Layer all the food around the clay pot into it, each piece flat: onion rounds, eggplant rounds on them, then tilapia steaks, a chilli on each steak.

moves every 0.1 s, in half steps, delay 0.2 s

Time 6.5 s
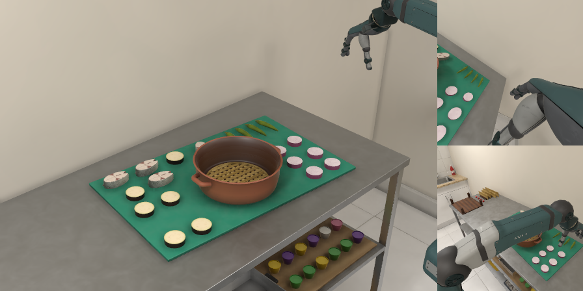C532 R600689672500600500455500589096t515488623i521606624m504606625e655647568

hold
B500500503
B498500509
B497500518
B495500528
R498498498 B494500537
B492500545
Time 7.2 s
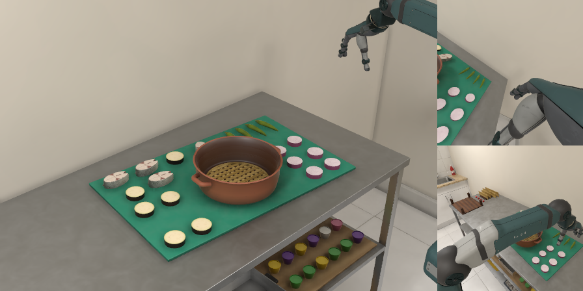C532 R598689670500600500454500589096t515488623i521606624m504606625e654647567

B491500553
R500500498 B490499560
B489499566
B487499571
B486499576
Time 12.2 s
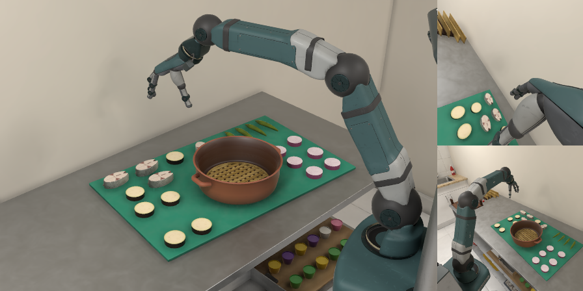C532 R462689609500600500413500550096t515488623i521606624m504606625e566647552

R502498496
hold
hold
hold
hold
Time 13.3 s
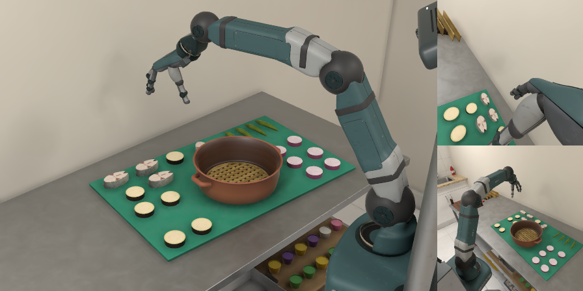C532 R461689612500600500414500551096t515488623i521606624m504606625e563647555

R536512557500512500500t500511500i500490500m500488500
R548522572500516500500i500496500m500497500
R561530586500520500500i500498500m500496500
R569538592500522500500t500509500i500495500m500497500
R573540590500520500500t501517500i500490500m500493500
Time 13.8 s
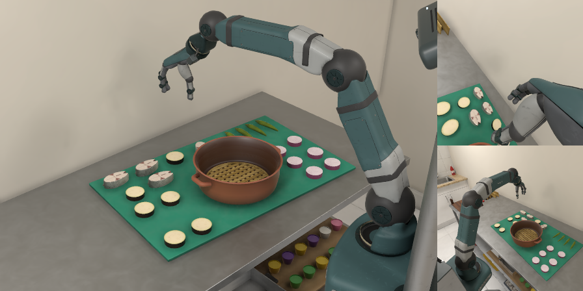C532 R467691621500600500418500557071t515504624i521589626m504590625e565647558

R577544586502520500500t500498500i500500499m500499500
R583546581502520500500i500504500
R587550577500520500500i500505500
R588550571500520500500t500496500
R590554565500520500500
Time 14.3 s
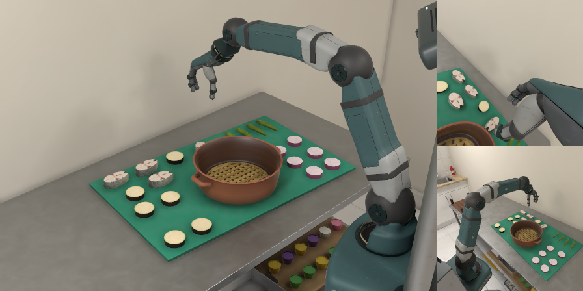C532 R484701643500600500430500571058t516513625i521584625m504586625e570647562

R594554561500520500500
R596556555500520500500
R598556549500520500500
R599558543500518500500
R601558537500518498500
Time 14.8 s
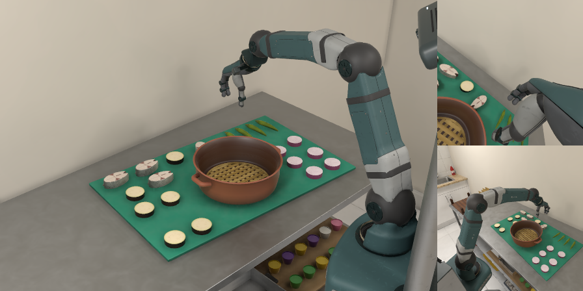C532 R509716660500600500445500584067t515506625i521587625m504587625e576646566

R603560531500518498500
R601560525500518500500
R589552517502516500500
R572540510500514500500
R550526506
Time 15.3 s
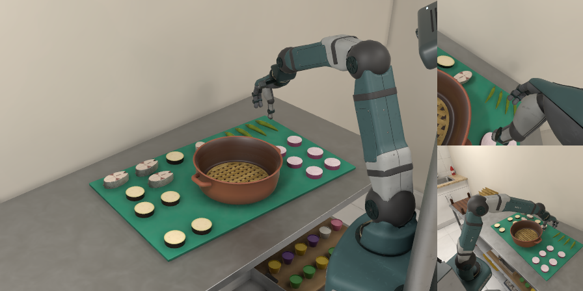C532 R533731669500600500460500592067t515506625i521587625m504587625e582646569

R530516503500504500500
R514508502500502500500
hold
hold
hold
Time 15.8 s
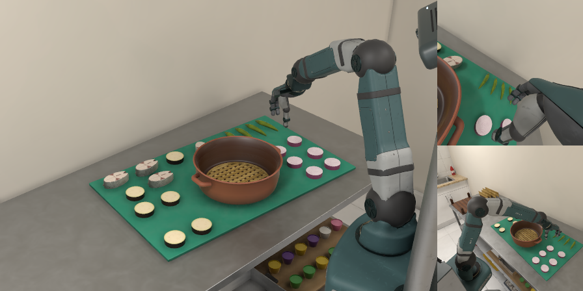C532 R544738670500600500467500594067t515506625i521587625m504587625e584646570

hold
R500500502
R500504502
R500526502
R500554502
R500582504500500500500
R500598504
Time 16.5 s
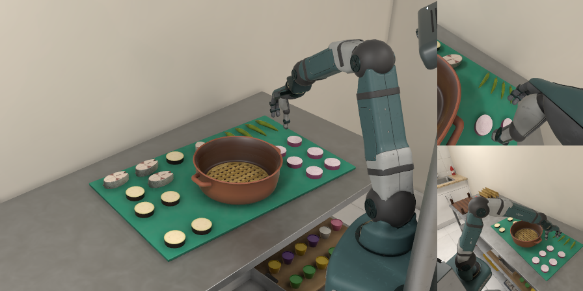C532 R545739671500600500467500594067t515506625i521587625m504587625e584647571

R500588502
R500566500
R502538498
R500520498
R500506500
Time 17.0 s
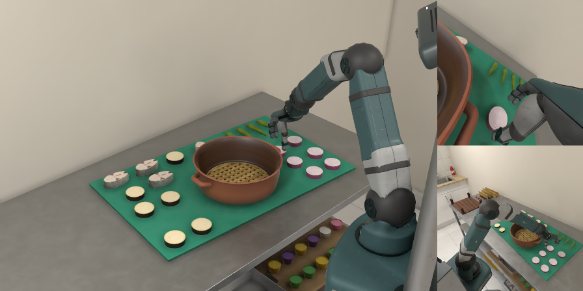C532 R544760671500600500467500594067t515506625i521587625m504587625e581652580

hold
hold
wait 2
R500506500
R500514500
R500518500
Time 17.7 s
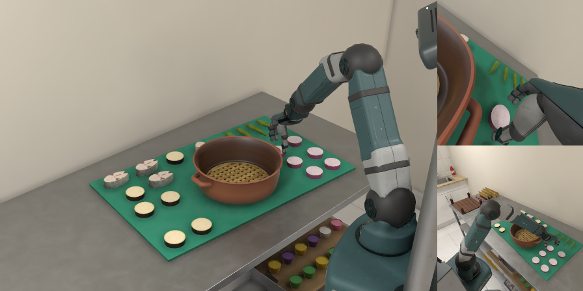C532 R545763671500600500467500594067t515506625i521587625m504587625e580653581

R500518500
R500516500
R502514500
R500512500
R500512500
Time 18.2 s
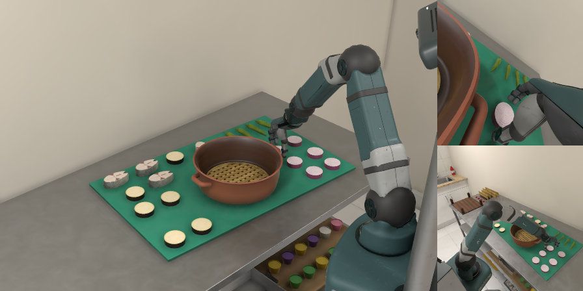C532 R545767671500600500467500594067t515506625i521587625m504587625e579655583

hold
hold
hold
R500502498
R500506500
hold
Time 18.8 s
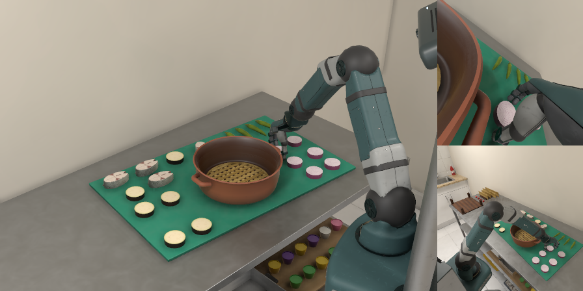C532 R545769671500600500467500594067t515506625i521587625m504587625e579656584

hold
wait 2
R500498500t500504500i500495500m500495500
R500496500
Rt500504500i500495500m500495500
R500498500t500504500i500495500m500495500
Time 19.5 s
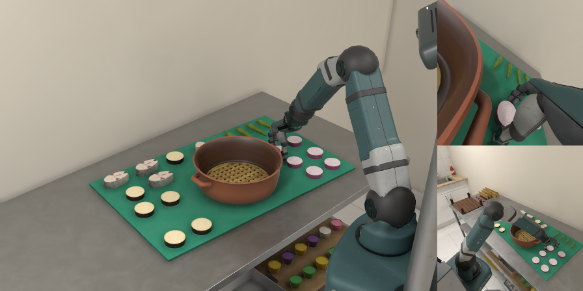C532 R545769671500600500467500594065t515506625i521586625m504586625e579656585

Rt500504500i500495500m500495500
Rt500504500i500495500m500495500
Rt500504500i500495500m500495500
Rt500504500i500495500m500495500
Rt500499500i500499500m500495500
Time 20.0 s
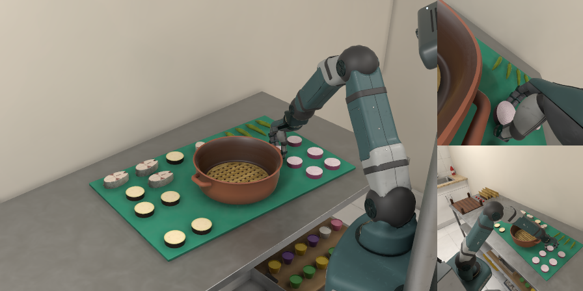C532 R545768671500600500467500594050t516513625i521578626m504578625e579656584

Rt500501500i500499500m499500500
Rt500506499i500497499m500500499
Rt500510499i500494499m500500499
Ri500495499m500498499
Ri500494499m500497500
hold
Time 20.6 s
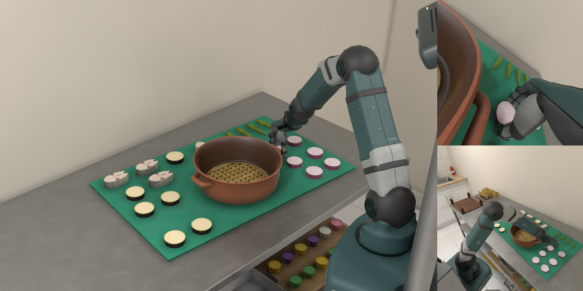C532 R545768671500600500467500594046t515514624i521575625m504575625e579656584

hold
R500494500
R500486500
R500474500
R500462500
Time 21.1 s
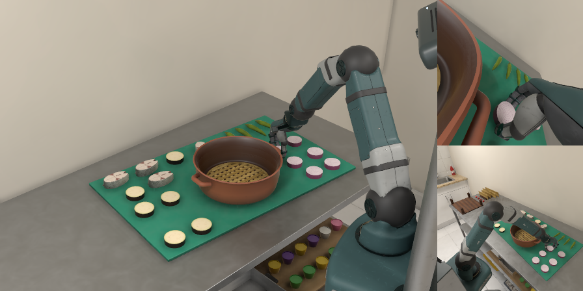C532 R545768671500600500467500594045t515515624i521575625m504574625e579656584

R500438498
R498416494
R487404478500496500500
R477408459500492500500
R464422437500488500500
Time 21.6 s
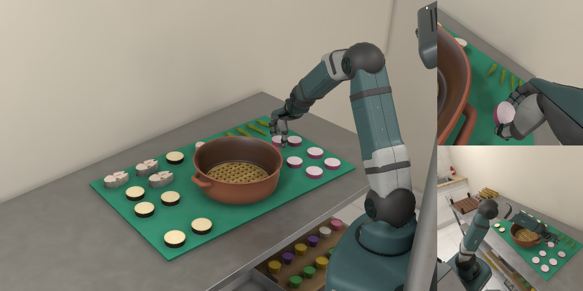C532 R545758671500600500467500594045t515515624i521575625m504574625e581651578

R455438423500486500500
R449458412498484500500
R445472408498482500500
R443484404498480500500
R443494402498478500500
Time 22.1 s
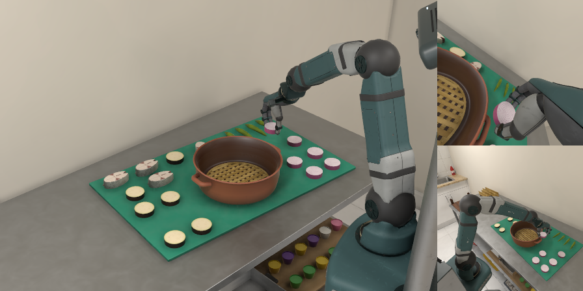C532 R537738657500600501459499591045t515515624i521575625m504574625e585643560

R441502402498476500500
R441510402500476500500
R441520404500476500500
R445528408498478500500
R451530422498480500500
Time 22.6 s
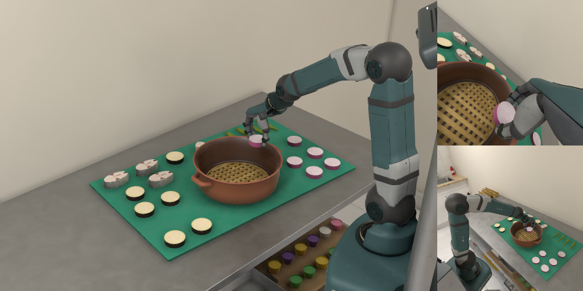C532 R524736634500600501442500582045t515515624i521575625m504574625e587639548

R462528439498484500500
R475524459498490500500
R483516475500494502500
R492508486
R496502494
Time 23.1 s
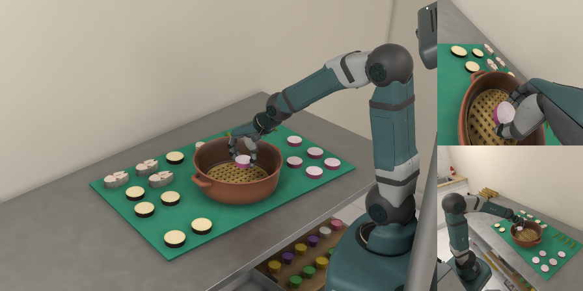C532 R512742614501600500429500570045t515515624i521575625m504574625e586639545

R498500498498500500500
hold
hold
hold
R500522500
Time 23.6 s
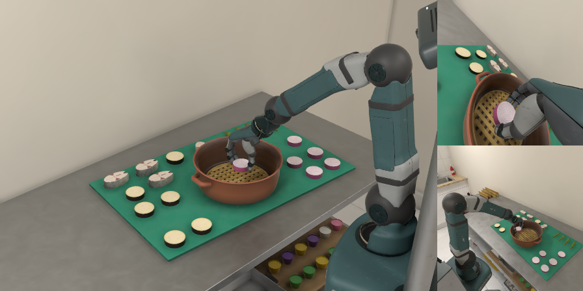C532 R511744612500600500428500570045t515515624i521575625m504574625e586639545

R500546500
R500568500
R500576500
R502572500t501508499i499494499m501497499
R502562500
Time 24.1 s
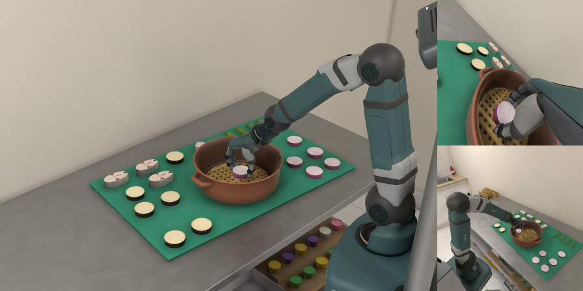C532 R511749612500600500428500570045t515515624i521575625m504574625e582640549

R502540500
R500522500
hold
R500502500
hold
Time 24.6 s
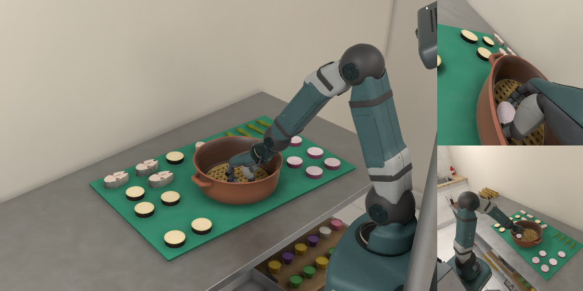C532 R511765612500600500428500570044t516515624i521574625m505574625e574644556

hold
R500498500500500500500t500504500i500497500m500499500
R500496500t500500501i500499500m500499500
R500490500t500498500i500502500m500502500
R500484500t500496500i500504500m500505500
R500472500t500491499i500512500m500512500
R502458504t500493500m500511500
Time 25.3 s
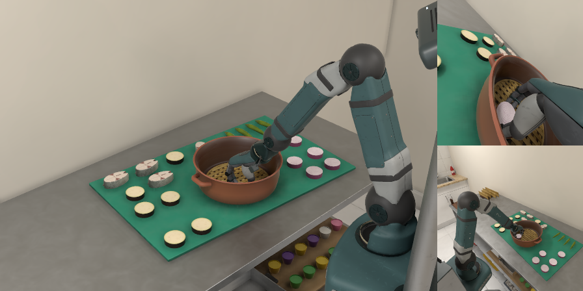C532 R511764612500600500428500570048t516513625i521576625m505575625e575643556

R517440515500506500500t500496500
R533428529500510500500
R552430546500516500500t500501500
R564440562500522500500
R572454572500526500500
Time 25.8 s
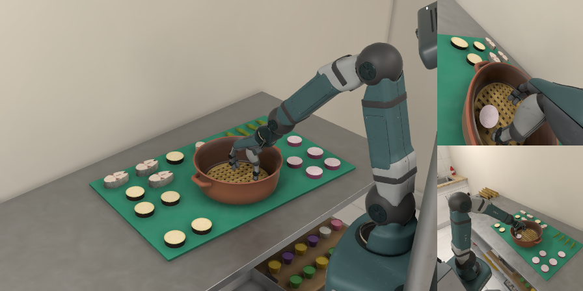C532 R515750616500600500432500573067t515505625i521587625m505587625e582640550

R581464575500526500500
R585476579500526498500
R587488581500526498500
R587504583500526500500
R585518581500526500500
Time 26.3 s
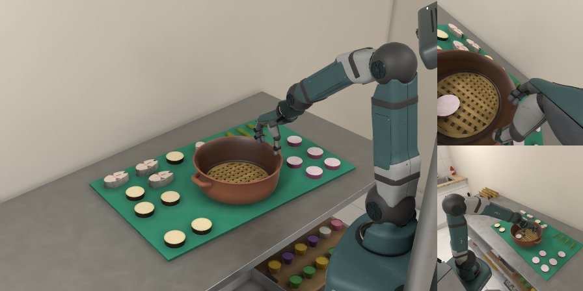C532 R534740634500600500449500586066t515506624i521587625m505587625e589639547

R581538575500524500500
R572558566502520500500
R556578550502514500500
R539588533502508498500
R523578517500504498500
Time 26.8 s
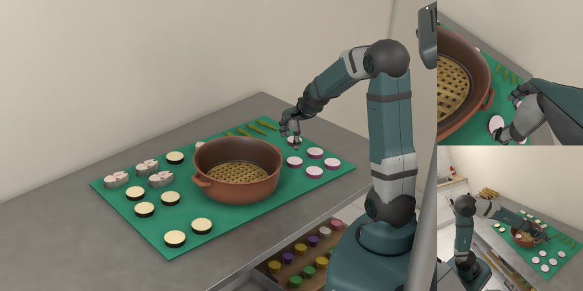C532 R552749652499600500468500595066t515506624i521587625m505587625e588641558

R512558508
R506532502
R502516500
hold
hold
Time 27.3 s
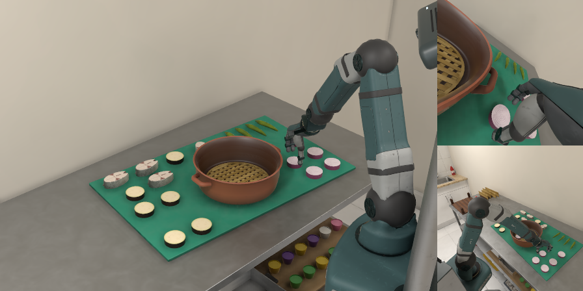C532 R556763655500600500471500596066t515506624i521587625m505587625e586646571

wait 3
R500508500t500505500i500495500m500495500
R500518500
R500524500i500495500m500495500
R500522500t500504500i500495500m500495500
R502514500t500504500i500495500m499495500
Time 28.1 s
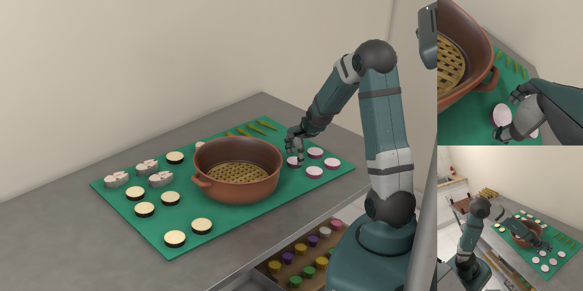C532 R556765655500600500471500596059t515510625i521583625m505583625e585647572

Rt500504500i500495500m499495500
R500500500t500504500i500495500m500495500
Rt500504500i500495500m500495500
Rt500499500i500501500m500495500
Rt500501500i500499500m501500500
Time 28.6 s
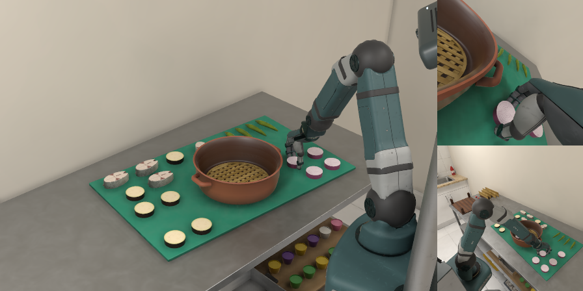C532 R556768655500600500471500596047t516514625i521577625m504576625e585648574

Rt500505500i500497500
Rt500510499i500494499m500499499
hold
Rt500509499i500494499m499496499
hold
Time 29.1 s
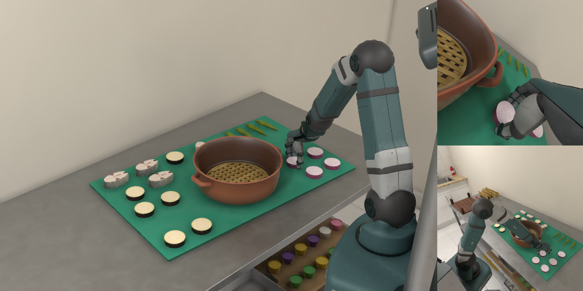C532 R556768655500600500471500596045t515515625i521575625m504574625e585648574

hold
R500494500t501508499
R500488500
R500476500
R500462498
R498436496
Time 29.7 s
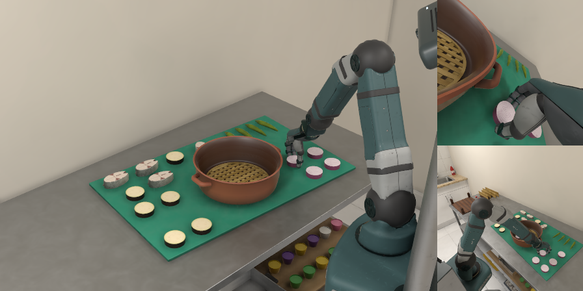C532 R556767655500600500471500596043t515516625i521575625m504573625e585648573

R492414492500498500500
R481402481500494500500
R467404467500490500500
R450418450500486500500
R438436438500482500500
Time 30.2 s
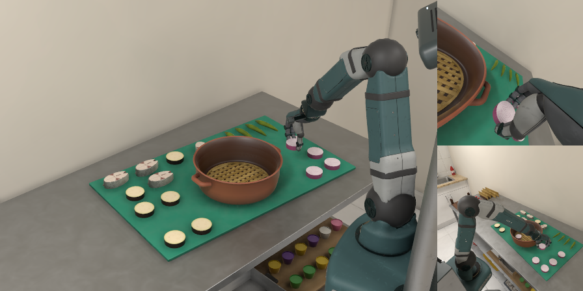C532 R554748652500600500468500595043t515516624i521575625m504573625e588642561

R428460426498478500500
R419480423498476500500
R417504421500474500500
R419520423500474500500
R432530434498478500500
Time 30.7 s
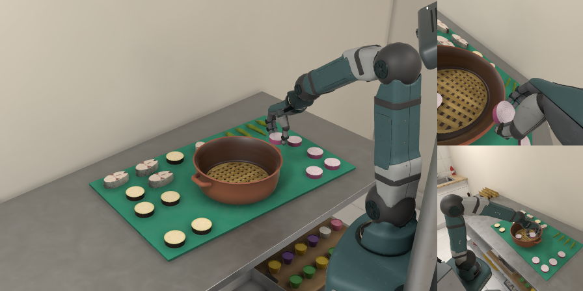C532 R537736636500600500452500588043t516516624i521575625m504573625e591639546

R446534450498484500500
R465532465498490502500
R477522479500494502500
hold
hold
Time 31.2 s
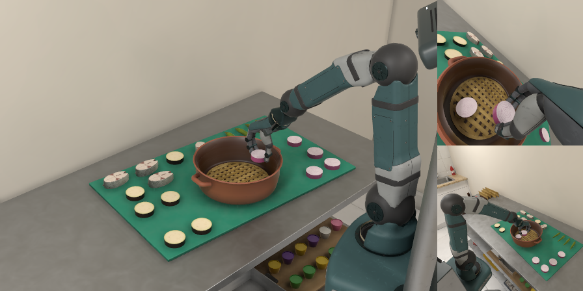C532 R525743623500600500439500579043t516516624i521575625m504573625e589639545

hold
hold
R500522498
R500546500
R500568500
R498576502
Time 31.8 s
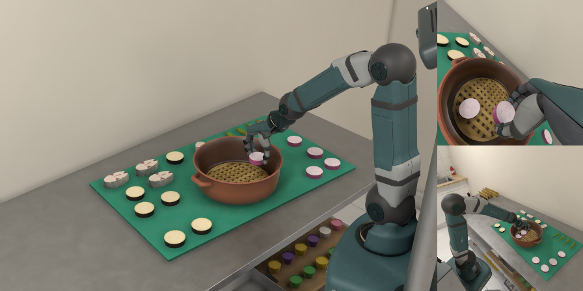C532 R524744622500600500439500579043t516516624i521575625m504573625e588639546

R500572500
R500560500
R500540500
R500522500
R500508500
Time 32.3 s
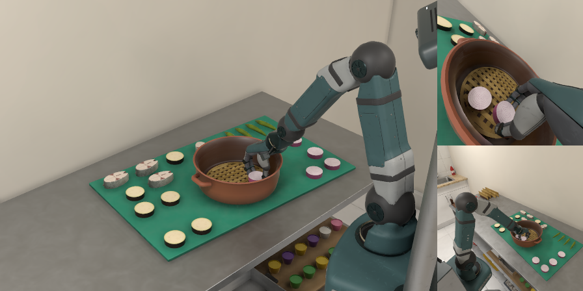C532 R524762622500600500438500579043t516516624i521575625m504573625e580642557

hold
hold
R500498500t500506499i499495499m501498500
R500496500t500502500i500498500m500499500
R500490500t500499500i500501500m500501500
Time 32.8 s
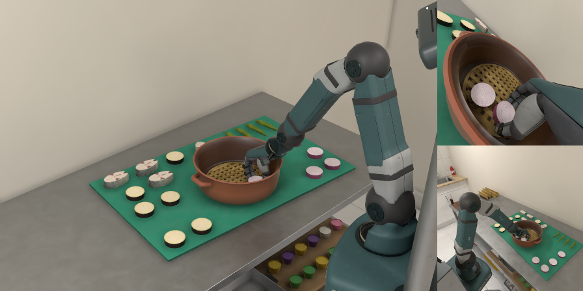C532 R524765622500600500438500579043t516516624i521575625m504573625e578643559

R500482500t500497500i500504500m500503500
R502470500t500495500i500505500m500505500
R502458500t500489500i500512500m500513500
R506432502500502500500t500493500i500509500
R514410506500504500500
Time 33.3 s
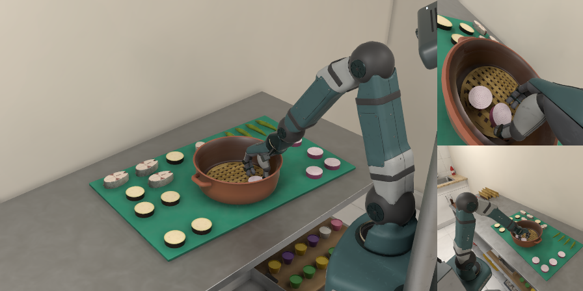C532 R524760622500600500439500579052t515511625i521580625m504578625e580642556

R537404515500510500500
R561416524500516500500
R585448533500522500500
R599478541500526498500
R605510543500528498500
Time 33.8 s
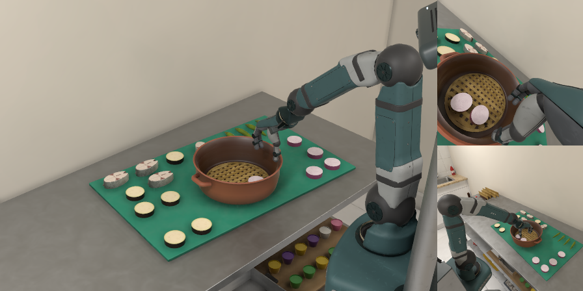C532 R532740625499600500445499584067t515506625i521587625m504587625e591638543

R608532544500530498500
R603552541500528500500
R597564539500526498500
R587576533500522498500
R573582530500520500500
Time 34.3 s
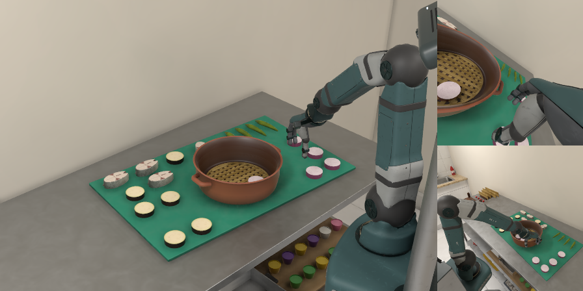C532 R557745635499600500467500595067t515506625i521587625m504587625e594638543

R551574518500514500500
R528560509
R512538504
R506520502
hold
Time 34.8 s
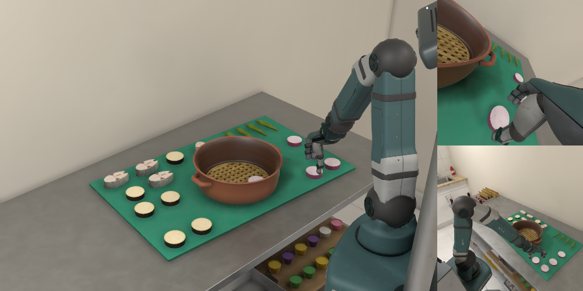C532 R569762640500600500479500598067t515506625i521587625m504587625e592641558

hold
hold
R500500500
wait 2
R500510500t500505500i500495500m500495500
R500518498
R500524498t500505500i500495500m500495500
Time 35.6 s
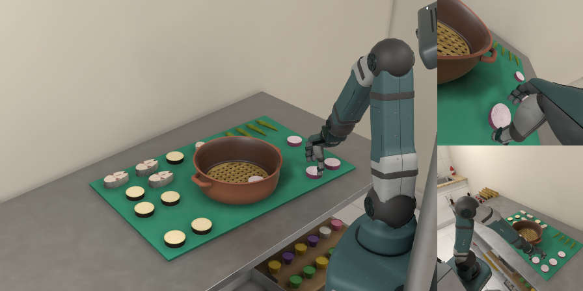C532 R570764640500600500479500598067t515506625i521587625m504587625e591642560

R498520500t500504500i500495500m500495500
R500512500t500504500i500495500m500495500
Rt500504500i500495500m500495500
R500500500t500504500i500495500m500495500
Rt500499500i500499500m500495500
